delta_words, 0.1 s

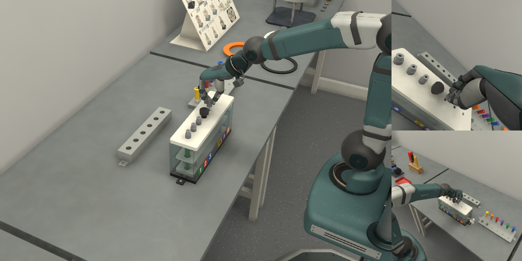R 58 752 1119, -5 100 6, -88 -8 47, 4, tips 15 37 124, 24 55 125, 7 56 125. Base. Camera 938, 1 62 79, 100 -2 0

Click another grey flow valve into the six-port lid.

R down 4 tipaway 1 ccw 1 close 4t501515495i498492497m499493497 B500500500
